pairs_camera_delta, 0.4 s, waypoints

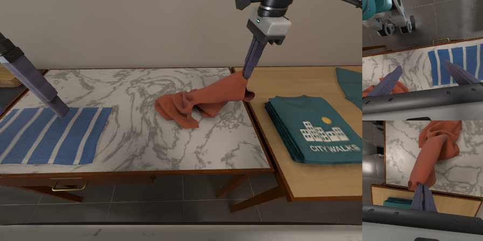R 222 -162 473, 1 62 78, -2 -78 62, 4. L -314 -21 283, 1 62 78, -100 2 0, 128. Base. Head 0 52. Camera 684, 0 -62 -79

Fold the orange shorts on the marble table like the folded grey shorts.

R: position x=+11 y=-11 z=-14 rotation rx=+0.0 ry=+0.1 rz=+0.0 grip=-2 | L: position x=+0 y=+0 z=+0 | base forward=+0 left=+0 turn_left=+0.0 | head pan=+0.0 tilt=-0.2
